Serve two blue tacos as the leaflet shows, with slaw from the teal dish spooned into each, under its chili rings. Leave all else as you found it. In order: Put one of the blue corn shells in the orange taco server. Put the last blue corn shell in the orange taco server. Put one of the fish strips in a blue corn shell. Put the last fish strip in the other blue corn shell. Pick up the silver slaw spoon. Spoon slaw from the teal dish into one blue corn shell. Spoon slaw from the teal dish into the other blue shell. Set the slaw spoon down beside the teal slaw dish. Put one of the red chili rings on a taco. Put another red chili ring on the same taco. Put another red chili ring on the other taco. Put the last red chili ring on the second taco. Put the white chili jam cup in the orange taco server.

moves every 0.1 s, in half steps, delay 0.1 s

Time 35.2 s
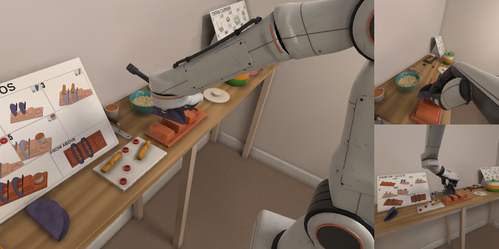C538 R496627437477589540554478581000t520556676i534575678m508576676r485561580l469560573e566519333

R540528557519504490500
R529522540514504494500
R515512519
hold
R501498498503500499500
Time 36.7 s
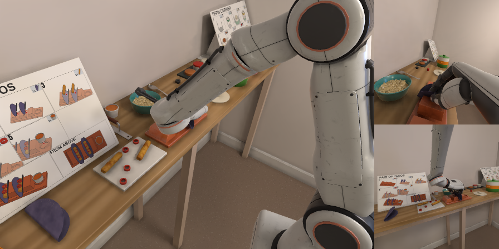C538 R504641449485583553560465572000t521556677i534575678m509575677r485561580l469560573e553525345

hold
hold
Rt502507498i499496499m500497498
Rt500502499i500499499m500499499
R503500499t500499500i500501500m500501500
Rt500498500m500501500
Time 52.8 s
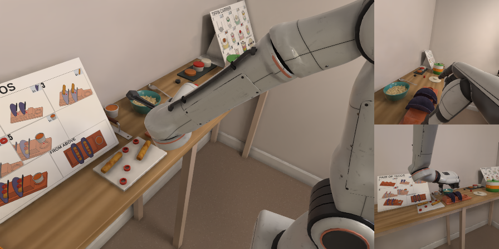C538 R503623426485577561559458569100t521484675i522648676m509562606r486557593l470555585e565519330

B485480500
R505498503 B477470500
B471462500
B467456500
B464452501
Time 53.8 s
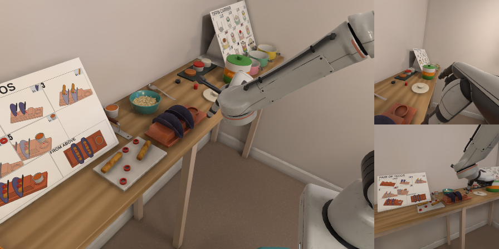C538 R547623453484578561559458569100t521484675i522648676m509562606r486557593l470555585e606519355

B479472500
B487483500
B494492500
hold
hold
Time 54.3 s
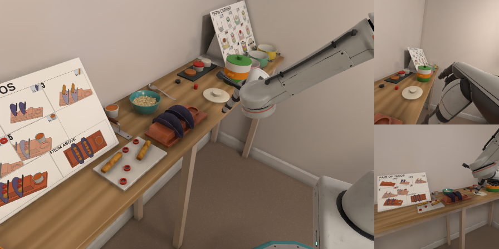C538 R558623461484578561559458569100t521484675i522648676m509562606r486557593l470555585e620519364

hold
hold
hold
R500502500
R500516500e500516500
R503532499e503534499
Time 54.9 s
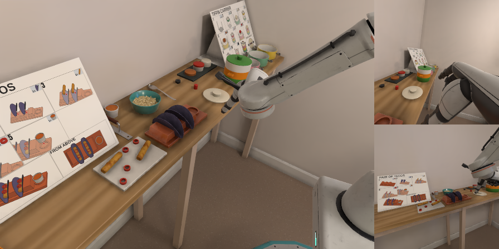C538 R558623460484578561559458569100t521484675i522648676m509562606r486557593l470555585e620519364

R503544499e500544500
R502544501e497544501
R500542500e500542500
R500526500e505534498
hold
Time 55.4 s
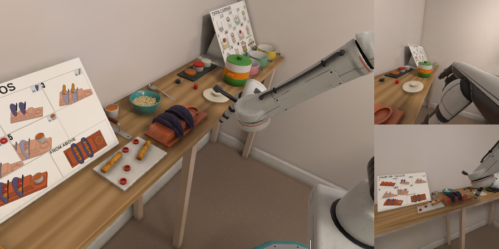C538 R558634460484577561559458569100t521484675i522648676m509562606r486557593l470555585e620530364

R503500499
hold
hold
hold
R478476486495498497500t500506502i500495502
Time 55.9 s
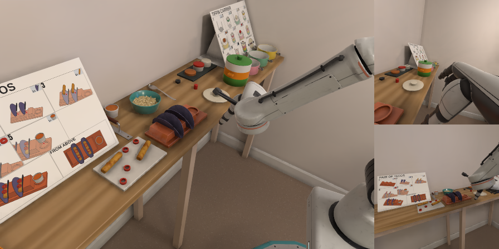C538 R558635460484577561559458569100t521484675i522648676m509562606r486557593l470555585e620531364

R455452474488496494500t500512502i500487502
R436442462483494489500t500516501i500484501
R427446457481492488500
R420452454480492487500t500501499
R414460453478492486500t499500500i500499500
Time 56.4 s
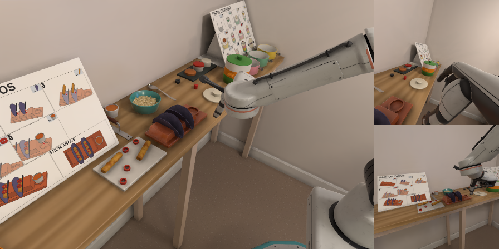C538 R546625453488584552554461575075t522500677i522632678m509562606r486557593l470555585e622531362

R411472451476490485500t500501500
R412480449475490487500t500503500
R412488449477490488500
R410496448477490488500
R410508448475490487500
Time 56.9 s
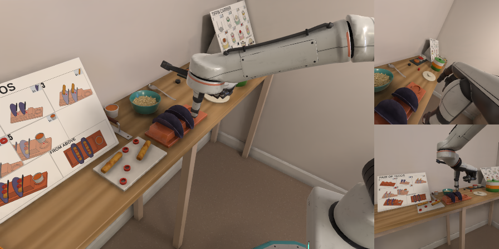C538 R522619438497594533544472585074t521502677i522631678m509562606r486557593l470555585e609534363

R412516449477490488500
R413526450477490488500
R417534452477492488500
R419542456479492489500
R420548454479490489500
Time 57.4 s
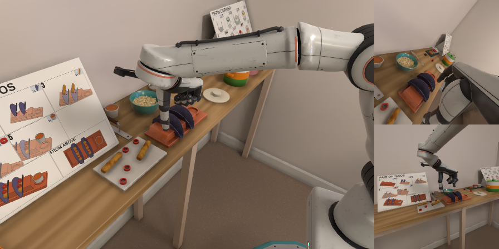C538 R499624424508599512534485593074t521502677i522631678m509562606r486557593l470555585e587546365

R426556457481492490500
R435562461481494492500
R448556470485494494500
R466538482490494497500
R486518493
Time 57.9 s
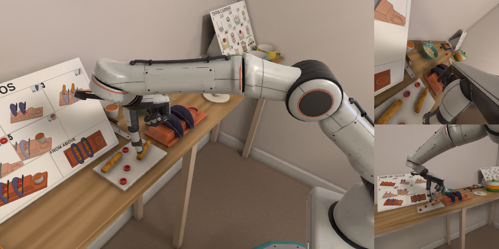C538 R480639412519598497528498596074t521502677i522631678m509562606r486557593l470555585e566566366

R496504498
hold
hold
hold
R502518501
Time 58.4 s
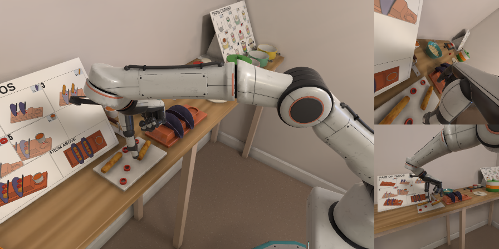C538 R478642411519598495526500596074t521502677i522631678m509562606r486557593l470555585e564568366

R502534501t500503500i500496500
R503538499t500509500i500490500
R502528501t500512500i500486500
R502516501t500512500i500488500
R502506501t500509500i500494500
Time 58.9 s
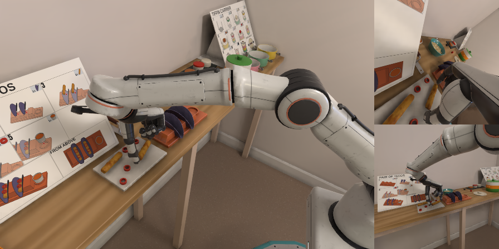C538 R478649411519598495526500596061t521509677i522621678m509562606r486557593l470555585e564570366

Rt500499500i500499500
Rt500503500i500495500m500500498r500500499l500500499
Rt500506500i500491500m500499495r500500496l501500496
Rt501509500i501490500l501501496
R503500499t501509500i501491500m500500495r500500496l501501496
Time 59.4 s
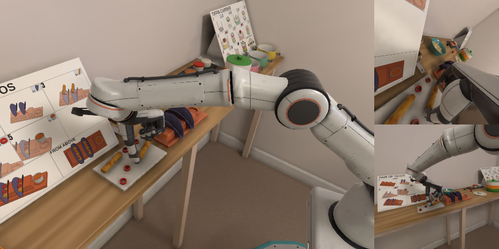C538 R478650411519598495526500596054t521513677i521616678m509562602r486557591l470555582e564570366

Rt501512500i501489500m500500495r500500496l501501496
R502498501r500500496
R502484501m501500496r500501496l500501497
R503468508500496500500m501500496r500501496l500501497
R503452529499484502500
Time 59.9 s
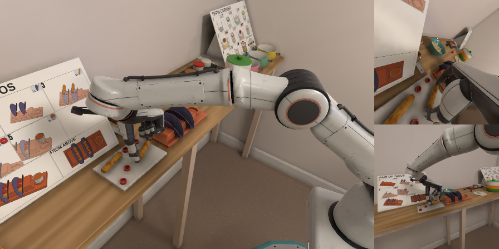C538 R478648411519598495526500597052t521515677i522614678m509562596r486558585l470557577e564570366

R505446550499472502500m500500496r499501496l500501497
R507448560500466500500
R509452561500464500500m500501497r499502498l500501498
R511460557499462502500
R512462554501462503500m500502498r500502499l500501499
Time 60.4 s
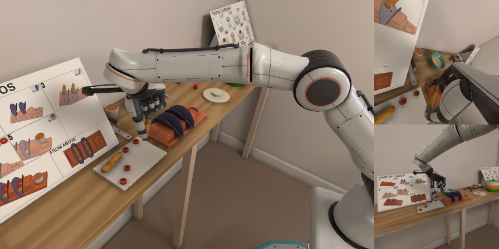C538 R479636425520598500498501600052t522515677i522614678m509562590r486559581l469559573e572560369

R516468547501462503500
R517474541501462503500
R520478535501462503500
R523482530501462503500
R525488522501462503500
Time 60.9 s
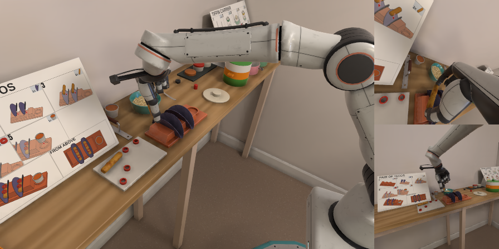C538 R483629437519598507462501593053t522515677i522614678m509564589r486561580l469560572e585549372

R527494517501462503500
R530500511501464503500
R533504506499464502500
R536510501499462502500
R538516497499464502500
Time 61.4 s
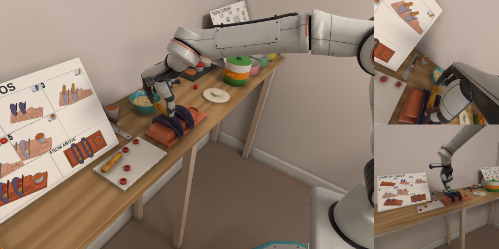C538 R491629441515598513432500573053t522515677i522614678m509564589r486561580l469560572e598540372

R532518494499472502500
R522514496499480502500
R513506498499490502500
hold
hold
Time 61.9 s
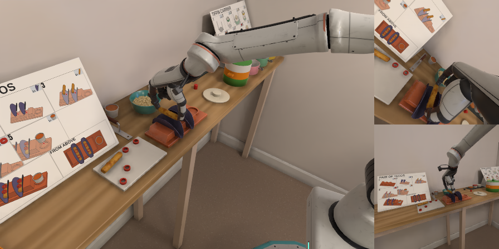C538 R496633440511598516419500559053t522515677i522614678m509564589r486561580l469560572e607536371

hold
hold
R503520499
R503542499498502499500
R503552499
R502548501
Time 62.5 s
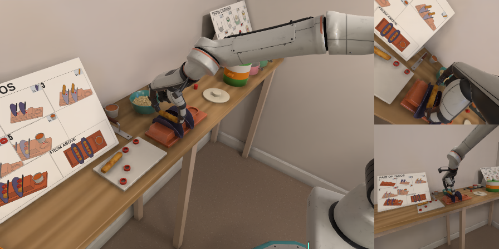C538 R496637440512598515419501559053t522515677i522614678m509564589r486561580l469560572e605537372

R503538499
R503528499
R501512498
hold
R503498499
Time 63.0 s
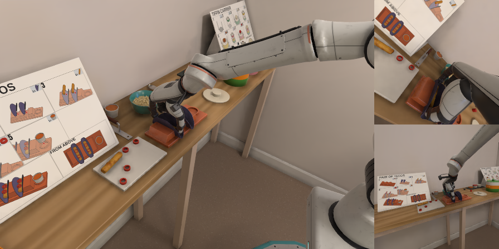C538 R496647440512598515420501559053t521515677i522614678m509564589r486561580l469560572e602539373

hold
Rt500508499i500492499
Rt500503500i500497500
Rt500499500i500501500
Rt500499500i500501500
Rt500498500i500502500
Rt500498500i500502500
Rt500495500i500507500m500499503r500499502l500499502
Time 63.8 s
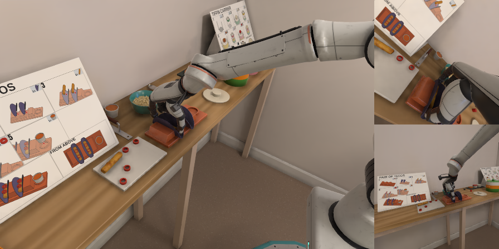C538 R496647440512598515420501559057t521512677i521617678m509564589r486561580l469560572e602538373

Rt500493500i500509500m500499508r500498506l500500504
Rt500495500m500497510r500498505l500498505
Rt500499500m499498510r500498510l501497508
Rm499500508r500499507
Rm500501506r500499506l501500504
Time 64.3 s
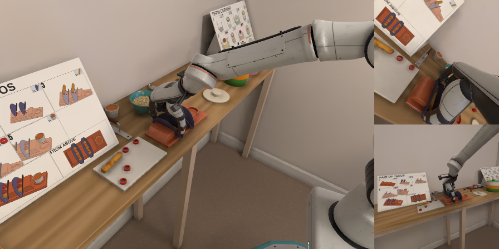C538 R496647440512598515420501559066t521506677i521626678m509561601r486557589l469556580e602538373

Rm500501503r500500503l501500502
Rl501500502
hold
R503492499m500500501l500499501
R503468499
R501442498t500496500i500504500
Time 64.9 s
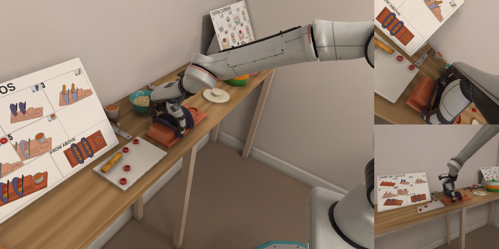C538 R496646440512598515420501560066t521507677i521626678m509562605r486557594l470556584e603538373

R495440493501506503500t500495500i500505500
R488456485500514504500
R478480473497524505500
R471496465497532510500
R468506458497534510500
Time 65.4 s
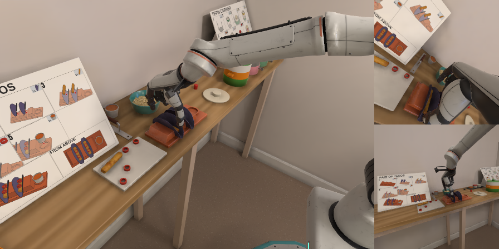C538 R493635436510599513426499568073t521502677i521631678m509562606r486557594l469555584e604537370

R466506457497534510500
R466506457497536510500
R468506458499536511500
R469506459498534508500
R468506458498534508500
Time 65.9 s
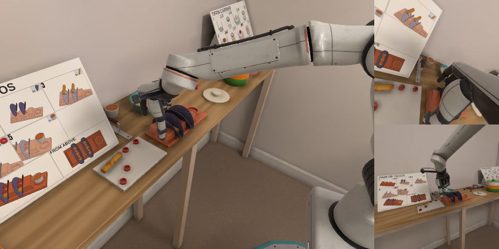C538 R483637425503600508454494589073t521502677i521631678m509562606r486557594l469555584e596540367

R467506460497536510500
R468506458497536510500
R468506458497534510500
R468506458497534510500
R467506460497534510500
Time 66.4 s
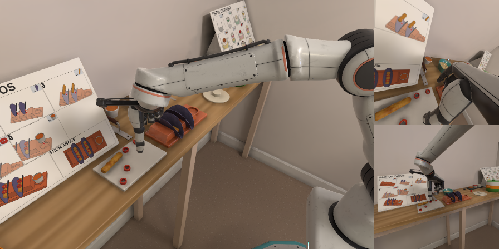C538 R473638414495600506487494599073t521502677i521631678m509562606r486557594l469555584e584547363

R467508460497534510500
R469508461497534510500
R468506458497536510500
R468506458497534510500
R469506459495532509500
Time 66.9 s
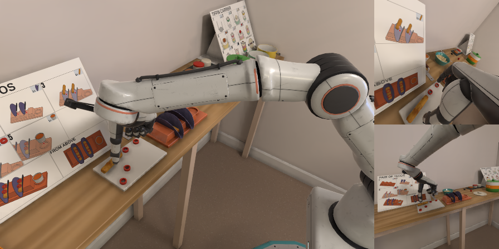C538 R463640403487599507522496598073t521502677i521631678m509562606r486557594l469555584e571559359

R475504471496526507500
R483502480497518505500
R493502492
R500500500499502502500
hold
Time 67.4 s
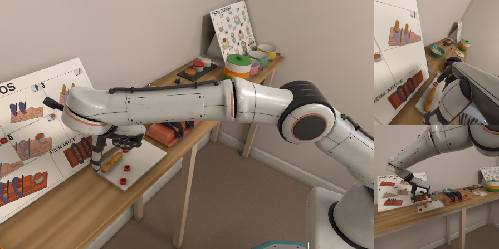C538 R457642395483598508542500591073t521502677i521631678m509562606r486557594l469555584e562572356

R502496501
hold
hold
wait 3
R504496502
hold
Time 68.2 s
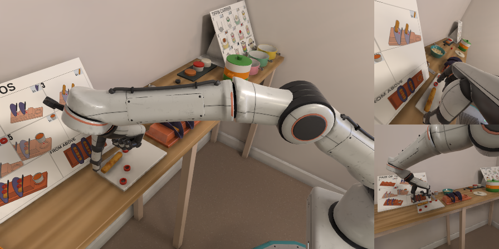C538 R457642395483598508542500591073t521502677i521631678m509562606r486557594l469555584e562571356

hold
R504498502
hold
R504502502
R503518504
R503534504500502500500t500502500i500499500
R504538502t500508500i500493500
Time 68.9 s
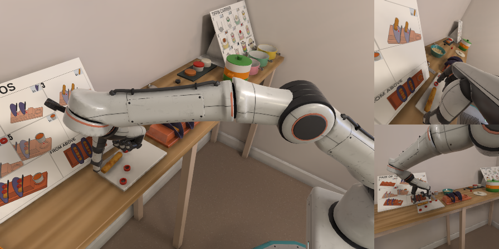C538 R457644395483598508542500591073t521502677i521631678m509562606r486557594l469555584e562571357

R504530502t500511500i500490500
R504518502t500511500i500490500
R503508499t500510500i500489500
R503508499t500501500i500497500m500500499l501500500
Rt500504500i500492500m500500496r500500497l501501497
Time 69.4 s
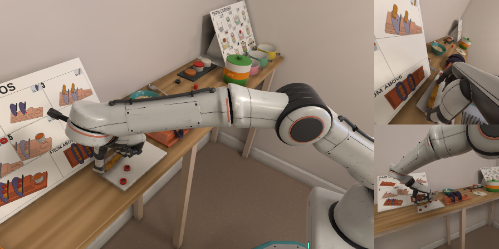C538 R457649396483598509543499590054t521516677i521622678m509562606r486557594l469555584e561573357

R503508499t501507500i501489500m500499495r500500496l501501496
Rt501508500i501489500m500500495r500500496
Rt500508500i501488500m500500495r500500496l501501496
Rt500509499i501488500m500500496r500500496
Rt500510499m500500496r500500496l501501497
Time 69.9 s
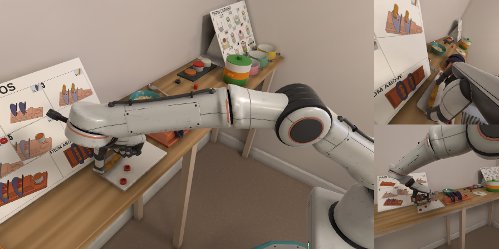C538 R457650396483598509543499590052t522517677i522618678m509562598r486557588l470557579e561573356

R504498502m500500496r500501496l500501497
R504484502m500500496r500501496l500501497
R502468514500496500500m500500496r499501496l500501497
R500452538500488500500m500501496r499501497l500501497
R498446564499480502500
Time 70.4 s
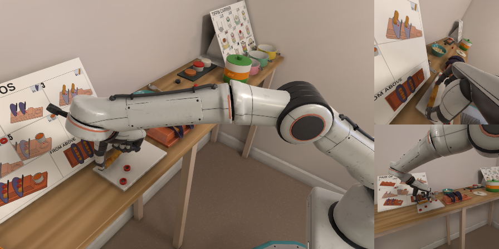C538 R457646398483598508541499591051t521518677i522617678m509562592r486558582l470558574e562572357

R497446584499474502500m500502498r500502498
R500448595500470500500
R504450599500468500500
R511452600499464502500r499502499
R518458595501462503500
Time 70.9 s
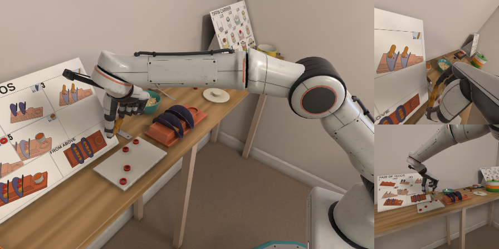C538 R457632421483598503515500599052t521518677i522617678m509564589r486560580l469559572e569563367

R525462590501462503500
R532466582501464503500
R540472575500464504500
R545478564500464504500
R553484559501462503500
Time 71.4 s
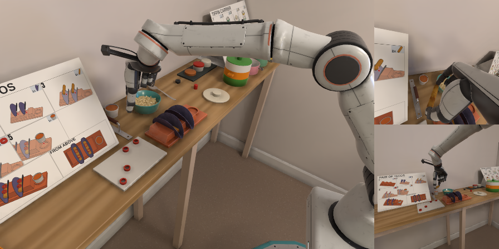C538 R465624443482598496479501598052t521518677i522617678m509564589r485561580l469559572e582552376

R559490551501462503500
R564496542501464503500
R571500533499464502500
R576506524499464502500
R578512516499464502500
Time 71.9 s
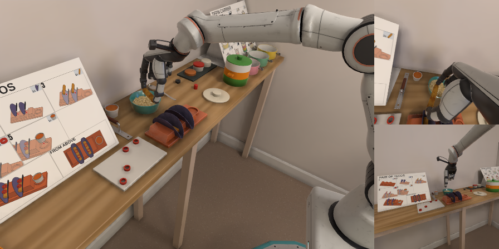C538 R481624454484598490446500584052t521518677i522617678m509564589r485561580l469559572e598543380

R580518510500464500500
R584526503500466500500
R581530497497470501500
R566528494497476501500
R547522493498482499500
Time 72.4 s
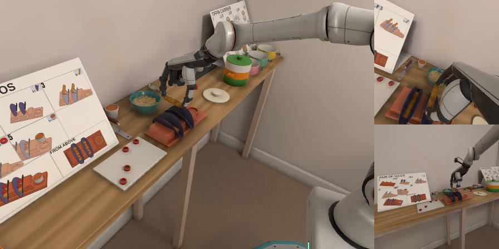C538 R503630456488598486423499564052t521518677i522617678m509564589r485561580l469559572e611537380

R523512494498490499500
R508504497
hold
hold
hold
hold
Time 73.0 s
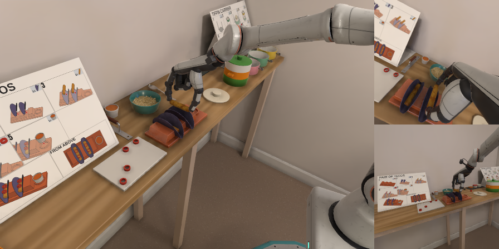C538 R507633455489598485419500559052t521518677i522617678m509564589r485561580l469559572e613536380

hold
R502498496
hold
R502498496
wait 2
R501502498t502509499i500491499
R503520499500502500500
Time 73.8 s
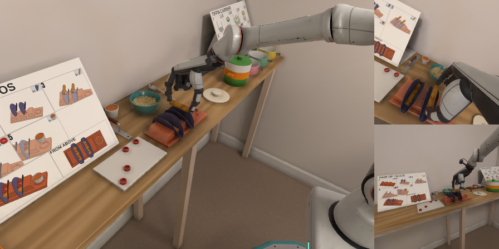C538 R507633454489598484419500559052t521518677i522617678m509564589r485561580l469559572e613536380

R504540497
R504550497500502500500
R503546499
R503538499
R503528499
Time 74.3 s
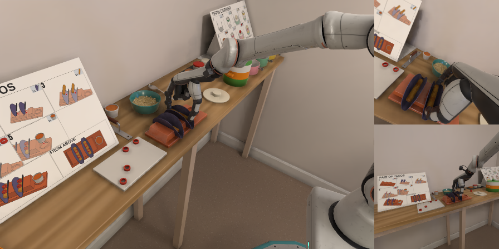C538 R507644454489598484420500560052t523518676i521617678m509564589r485561580l469559572e611538382

R503512499t500509500
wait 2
Rt500507500i500494500
Rt500502500i500498500
Rt500499500i500501500
Rt500499500i500501500
Rt500498500i500502500
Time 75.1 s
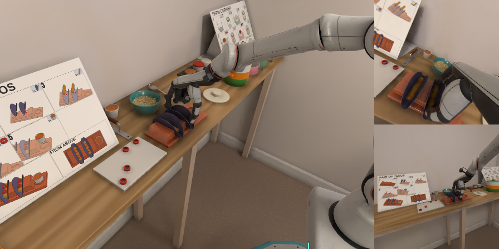C538 R507646454488598485420500560054t522516677i521618678m509564589r485561580l469559572e610538383

Rt500498500i500502500
Rt500494500i500505500m500499502r500499502l500499502
Rt500492500i500508500m500499508r500500505
Ri500505500m500497511r500499506l501497507
Rt500497500m500498510r501495506l501498505
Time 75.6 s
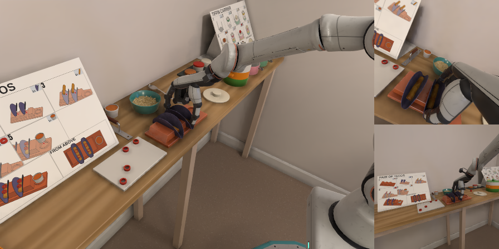C538 R507647454489598485420500560065t522508677i521626678m509562595r485560583l469558574e610538383

Rm500500507r500496506
Rm500501505r500499506l501498504
Rr500501505
Rr500500503l501499503
Rr500500502l500500502
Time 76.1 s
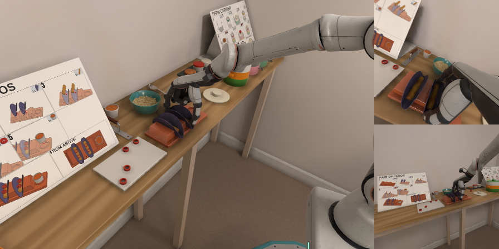C538 R507647454489598485420500560066t522507677i521626678m509562605r486557593l470554582e610538383

R501494498l500501502
R501470498
R501444498t500502500i500496500
R500434504501504498500t500508500i500490500
R500442513501510498500t500511500i500487499
R496456525501522498500t500511500i500487493
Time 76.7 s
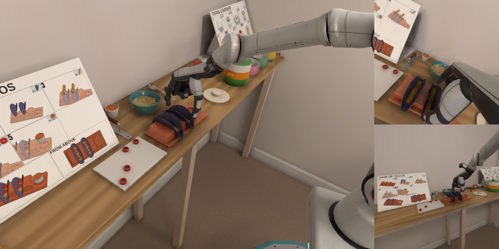C538 R507637455489598485421500561062t522509677i521622678m509562605r486557594l469555584e612537381

R492466537502530496500t500509496i501488485
R489478542505534496500t500509490i502488481
R490488545505536496500t500510482i502490486
R491494543505536496500t501506486i502490494
R490498545506534497500t500503491i501491499
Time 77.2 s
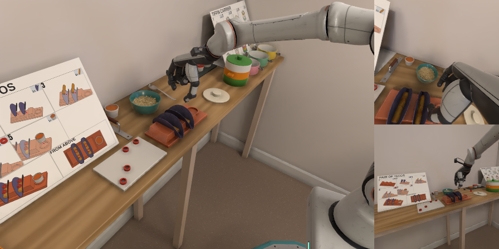C538 R505629465488599490440501580033t522527667i523600658m509562605r486557594l469555584e610537381

R490504545506534497500t501507494i501488500
R490508545505536496500t502511496i501495500
R490512545505536496500t502510497i501495500
R491516543506536497500t501507499
R491520543507536495500t500507500
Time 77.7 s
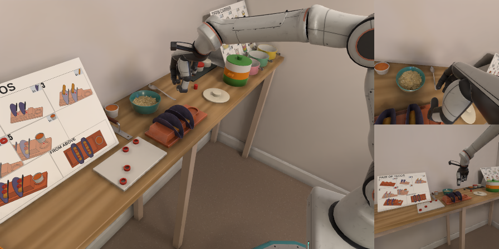C538 R502631477489599496470500595015t524539655i525588657m509562605r486557594l469555584e602542385

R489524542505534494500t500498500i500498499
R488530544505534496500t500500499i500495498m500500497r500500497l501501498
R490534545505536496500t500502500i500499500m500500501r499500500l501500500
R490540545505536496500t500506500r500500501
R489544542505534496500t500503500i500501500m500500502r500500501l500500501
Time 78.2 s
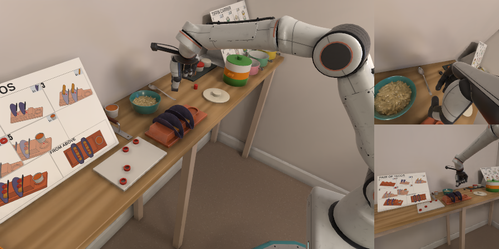C538 R500637490492600503503497600009t524543654i525584656m509561603r486557592l470556583e589554393

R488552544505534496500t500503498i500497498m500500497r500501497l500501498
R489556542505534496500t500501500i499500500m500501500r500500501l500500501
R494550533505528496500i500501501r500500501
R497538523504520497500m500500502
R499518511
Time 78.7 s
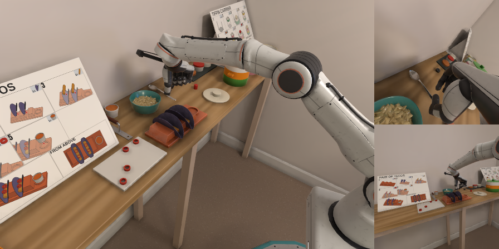C538 R497651502497600508534494594005t524547654i525585657m509562604r486557594l470555585e575575402

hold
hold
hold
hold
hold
